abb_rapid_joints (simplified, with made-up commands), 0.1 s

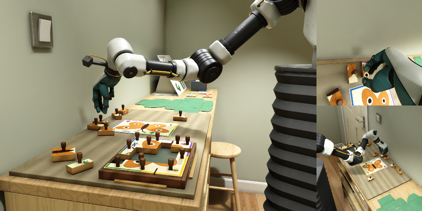R joints 24 37 69 -3 -93 83, 421 -617 83, 0 1 -100, -15 -99 -1, 13, tips 15 32 124, 24 61 126, 7 61 125, -10 40 66, -21 40 59. Torso joints 436. Base. Camera 970 163 277, -72 -67 -19, -68 73 1
MoveAbsJ [23.5,36.8,69.1,-3.2,-93.0,83.3], v10, fine, tool0;
g_MoveTo 13.4;
Set_thumb [15.3,32.3,124.4];
Set_index [23.9,60.6,125.7];
Set_middle [6.6,60.8,125.0];
Set_ring [-10.0,39.8,66.1];
Set_little [-21.1,39.5,59.4];
Set_torso [435.6];
Set_base [0.0,0.0,0.0];

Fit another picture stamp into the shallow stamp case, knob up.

MoveAbsJ [27.3,37.8,60.1,-3.7,-92.0,88.0], v400, fine, tool0;
g_MoveTo 13.5;
Set_thumb [15.4,32.2,124.4];
Set_middle [6.6,60.9,124.9];
Set_little [-20.9,39.6,59.5];
